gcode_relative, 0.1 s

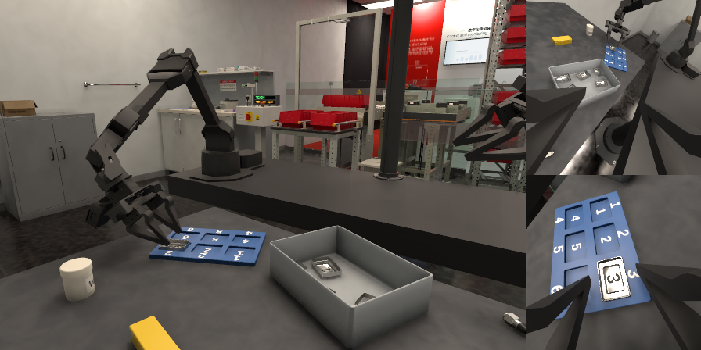R 476 -220 834, -28 57 -77, 89 46 2, 55. L 300 243 1024, 22 -81 -55, -93 -34 13, 66. Camera 854 283 1107, -78 -57 -25, -59 81 -1

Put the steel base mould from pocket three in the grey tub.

T1 G91 G1 X0.0 Y-0.3 Z-5.1 A-0.1 B0.1 C0.0 S55.0
